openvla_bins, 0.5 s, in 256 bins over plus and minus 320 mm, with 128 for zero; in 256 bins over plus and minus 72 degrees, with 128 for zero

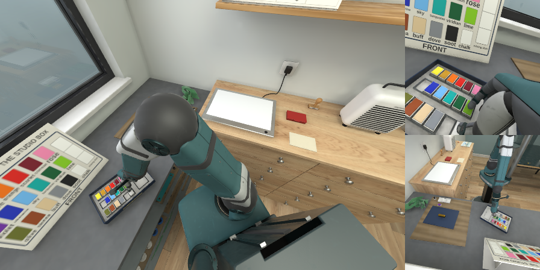R -364 247 651, -16 83 54, -71 -47 52, 17, tips 15 23 124, 16 66 125, 6 43 74. Base. Camera 710, 0 -59 -81

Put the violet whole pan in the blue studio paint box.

142 95 137 128 137 148 70 128 126 128 129 127 127 128 128 128 128 128 128
